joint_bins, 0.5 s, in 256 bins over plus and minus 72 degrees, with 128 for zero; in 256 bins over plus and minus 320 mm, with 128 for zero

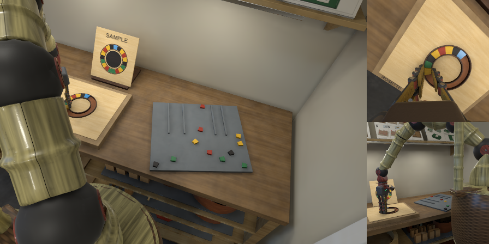R joints -54 46 27 71 1 36 0, 425 548 941, 0 1 -100, 80 -60 -1, 22. Torso joints 415. Base. Camera -10 -185 1768, 60 24 -76, 49 -86 11

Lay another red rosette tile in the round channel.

128 128 128 128 128 128 128 62 128 128 128 128
